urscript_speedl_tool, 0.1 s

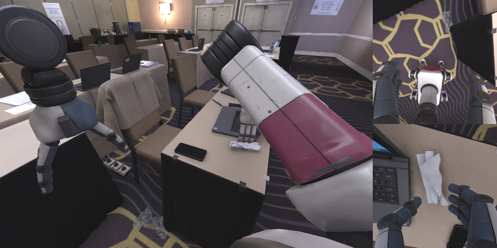R 269 440 566, 0 100 3, -18 3 -98, 51, tips 0 -35 145, 23 34 147, 0 34 147, -23 34 146. L -213 250 231, 0 100 0, 80 0 60, 126, tips 0 76 145, 23 -74 147, 0 -74 147, -23 -74 147. Camera 520, 0 55 83, 100 0 0

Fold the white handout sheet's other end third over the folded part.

speedl(in_tool([0.010, 0.001, -0.016, 0.00, 0.00, 0.00]), a=5) # right
rq_move(147) # right
set_thumb([0.000, 0.000, 0.000]) # right
set_index([0.000, 0.000, 0.000]) # right
set_middle([0.000, 0.000, 0.000]) # right
set_ring([0.000, 0.000, 0.000]) # right
speedl(in_tool([0.000, 0.000, 0.000, 0.00, 0.00, 0.00]), a=5) # left
rq_move(0) # left
set_thumb([0.000, 0.000, 0.000]) # left
set_index([0.000, 0.000, 0.000]) # left
set_middle([0.000, 0.000, 0.000]) # left
set_ring([0.000, 0.000, 0.000]) # left
